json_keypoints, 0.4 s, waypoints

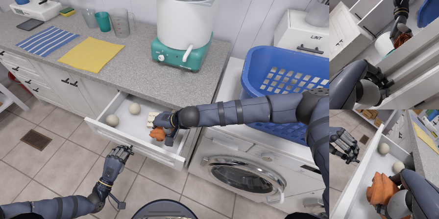R 447 10 110, 0 0 -100, 56 83 0, 20, tips 15 28 125, 21 63 126, 4 63 125, -13 58 122, -28 59 109. L 389 162 33, 82 -37 -44, -40 18 -90, 3, tips 15 -41 124, 21 -60 125, 3 -58 125, -13 -60 122, -27 -56 109. Base. Head 0 54. Camera 124 0 727, 59 0 -81, 0 -100 0
{"right": {"points": [447.0, 9.7, 229.6, 435.7, -7.0, 109.7, 457.9, 26.3, 109.6], "thumb": [15.5, 28.2, 124.6], "index": [21.1, 63.1, 125.6], "middle": [3.9, 63.4, 124.9], "ring": [-12.9, 58.0, 121.6], "little": [-27.5, 59.3, 109.4]}, "left": {"points": [290.3, 205.6, 85.8, 384.2, 163.8, 22.8, 393.3, 159.6, 43.5], "thumb": [14.7, -40.6, 123.6], "index": [20.9, -59.6, 124.9], "middle": [3.3, -57.6, 125.3], "ring": [-13.0, -59.7, 121.9], "little": [-27.2, -56.4, 109.2]}, "base": [0.0, 0.0, 0.000], "head": [-0.001, 0.941]}

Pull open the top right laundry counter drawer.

{"right": {"points": [445.9, 9.7, 166.7, 435.9, -5.6, 46.7, 456.7, 25.0, 46.7], "thumb": [15.5, 29.9, 124.2], "index": [21.0, 62.0, 124.6], "middle": [3.9, 63.3, 124.1], "ring": [-12.8, 58.5, 121.1], "little": [-27.0, 59.7, 109.3]}, "left": {"points": [290.0, 206.6, 87.1, 384.2, 164.6, 24.9, 392.3, 161.1, 42.8], "thumb": [19.0, -69.3, 108.8], "index": [19.9, -45.2, 119.1], "middle": [4.3, -47.8, 120.4], "ring": [-12.3, -53.9, 119.9], "little": [-27.1, -56.5, 109.2]}, "base": [-0.1, 0.0, 0.000]}
